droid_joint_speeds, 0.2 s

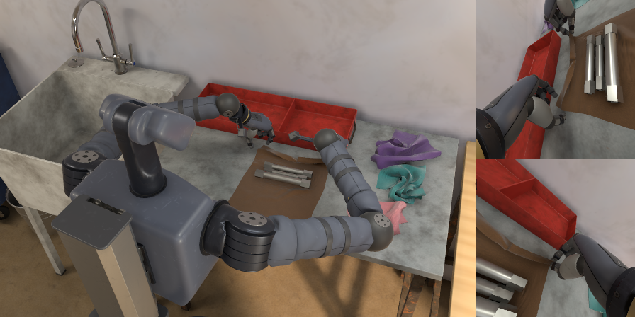R joints 62 42 -65 94 42 -64 44, 649 -194 38, 9 1 -100, 99 12 9, 0, tips 14 43 122, 17 52 124, 7 45 63, -10 43 56, -22 42 51. L joints 72 26 -75 88 57 -63 14, 616 35 48, 9 11 -99, -70 71 2, 24, tips 15 -20 124, 16 -74 125, 6 -44 74, -10 -40 66, -21 -39 60. Torso joints 609. Base. Camera -472 -558 1141, 62 39 -68, 48 -87 -6

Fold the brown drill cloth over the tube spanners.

[-0.01, -0.01, 0.00, -0.05, -0.03, 0.09, -0.03, 1.00, 0.000, 0.000, 0.000, 0.000, 0.000, 0.000, 0.000, 0.000, 0.000, 0.000, 0.000, 0.000, 0.000, 0.000, 0.000, 0.02, 0.01, -0.01, -0.08, 0.27, 0.20, -0.74, 0.76, 0.003, -0.008, 0.001, 0.000, 0.008, 0.000, 0.000, 0.000, 0.000, 0.000, 0.000, 0.000, 0.000, 0.000, 0.000, 0.000, 0.000, 0.000, 0.00]
